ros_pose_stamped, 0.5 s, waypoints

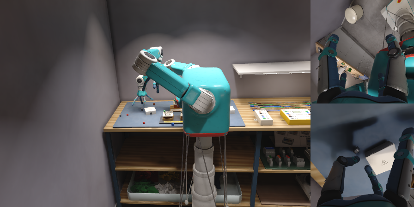R 480 -576 86, -1 1 -100, -55 84 2, 21, tips 0 -17 123, 96 0 108, 0 17 123, -96 0 108. L 272 60 425, 1 50 -87, -1 -87 -50, 126, tips 0 73 123, 73 0 123, 0 -73 123, -73 0 123. Base. Camera 98 1368 864, 13 -92 -37, -99 -11 -7
right_pose: {position: {x: 0.4805, y: -0.5763, z: 0.0862}, orientation: {x: 0.285, y: -0.959, z: -0.009, w: 0.005}}
right_gripper: {position: 0.0205}
right_thumb: {thumb_x: 0.0000, thumb_y: -0.0170, thumb_z: 0.1231}
right_index: {index_x: 0.0963, index_y: 0.0000, index_z: 0.1085}
right_middle: {middle_x: 0.0000, middle_y: 0.0169, middle_z: 0.1231}
right_ring: {ring_x: -0.0959, ring_y: 0.0000, ring_z: 0.1085}
left_pose: {position: {x: 0.2720, y: 0.0597, z: 0.4255}, orientation: {x: -0.967, y: 0.005, z: -0.003, w: 0.256}}
left_gripper: {position: 0.1261}
left_thumb: {thumb_x: 0.0000, thumb_y: 0.0727, thumb_z: 0.1231}
left_index: {index_x: 0.0728, index_y: 0.0000, index_z: 0.1231}
left_middle: {middle_x: 0.0000, middle_y: -0.0728, middle_z: 0.1231}
left_ring: {ring_x: -0.0728, ring_y: 0.0000, ring_z: 0.1231}
base: {forward: 0.0000, left: 0.0000, turn_left: 0.000}

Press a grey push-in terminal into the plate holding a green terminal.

right_pose: {position: {x: 0.4952, y: -0.5894, z: 0.0838}, orientation: {x: 0.263, y: -0.965, z: -0.003, w: 0.005}}
right_gripper: {position: 0.0209}
right_thumb: {thumb_x: 0.0000, thumb_y: -0.0172, thumb_z: 0.1232}
right_index: {index_x: 0.0958, index_y: 0.0000, index_z: 0.1088}
right_middle: {middle_x: 0.0000, middle_y: 0.0170, middle_z: 0.1231}
right_ring: {ring_x: -0.0954, ring_y: 0.0000, ring_z: 0.1091}
left_pose: {position: {x: 0.2715, y: 0.0599, z: 0.4255}, orientation: {x: -0.967, y: 0.005, z: -0.003, w: 0.257}}
base: {forward: 0.0001, left: 0.0000, turn_left: 0.000}
